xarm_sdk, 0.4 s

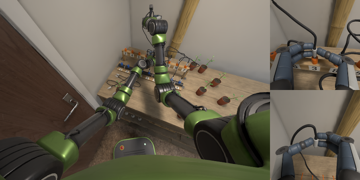R 856 -238 1253, 87 -44 -21, -42 -90 14, 5, tips 0 -11 128, 12 11 130, -12 12 130. L 763 -264 1034, 89 -40 -20, -42 -90 -9, 5, tips 0 11 128, 12 -11 130, -12 -11 130. Base. Camera 102 -11 1608, 50 -7 -86, -13 -99 0
right.set_servo_cartesian([856.0, -238.0, 1252.6, 145.6, -75.1, 8.6])
right.set_gripper_position(33)
right.move_thumb(0.0, -10.7, 127.5)
right.move_index(11.5, 11.0, 130.0)
right.move_middle(-11.5, 11.7, 130.3)
left.set_servo_cartesian([762.7, -264.4, 1034.0, -155.8, -77.2, -48.8])
left.set_gripper_position(34)
left.move_thumb(0.0, 11.1, 127.9)
left.move_index(11.5, -10.6, 129.9)
left.move_middle(-11.5, -11.5, 130.2)
base.move(0.0, 0.0, 0.0)

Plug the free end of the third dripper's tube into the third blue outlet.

right.set_servo_cartesian([855.8, -237.9, 1253.0, 145.7, -75.2, 8.5])
right.set_gripper_position(0)
right.move_thumb(0.0, -0.9, 121.6)
right.move_index(11.5, 3.2, 125.9)
right.move_middle(-11.5, 3.7, 126.3)
left.set_servo_cartesian([749.5, -257.2, 1046.4, -155.5, -77.2, -49.1])
left.set_gripper_position(0)
left.move_thumb(0.0, 1.8, 122.2)
left.move_index(11.5, -3.1, 125.9)
left.move_middle(-11.5, -2.8, 126.1)
